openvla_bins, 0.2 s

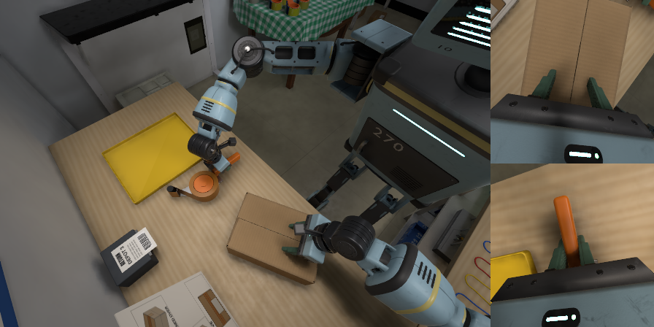R -81 8 884, 26 30 92, 65 66 -39, 22. L 132 218 642, -47 29 83, 38 -78 49, 60. Base. Camera 782, 0 -52 -85

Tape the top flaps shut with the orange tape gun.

128 126 125 128 128 128 1 128 128 128 128 128 128 138 128 128 128
